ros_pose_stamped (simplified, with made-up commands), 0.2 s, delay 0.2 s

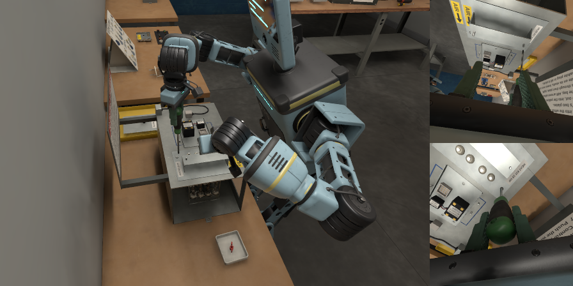R 501 66 1147, -1 0 -100, 59 80 0, 33. L 420 220 1140, -1 -66 -75, 100 0 -1, 56. Base. Camera 618 822 1715, -24 -71 -66, -96 27 6
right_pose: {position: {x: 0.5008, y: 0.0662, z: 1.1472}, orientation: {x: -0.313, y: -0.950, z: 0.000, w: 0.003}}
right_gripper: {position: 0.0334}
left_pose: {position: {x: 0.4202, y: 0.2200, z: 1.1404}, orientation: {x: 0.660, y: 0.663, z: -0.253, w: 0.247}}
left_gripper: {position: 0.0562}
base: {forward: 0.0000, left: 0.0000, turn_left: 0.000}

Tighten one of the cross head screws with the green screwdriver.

right_pose: {position: {x: 0.5064, y: 0.0638, z: 1.1341}, orientation: {x: -0.314, y: -0.949, z: 0.000, w: 0.003}}
right_gripper: {position: 0.0002}
left_pose: {position: {x: 0.4202, y: 0.2199, z: 1.1404}, orientation: {x: 0.660, y: 0.663, z: -0.253, w: 0.247}}
base: {forward: 0.0001, left: 0.0000, turn_left: 0.000}
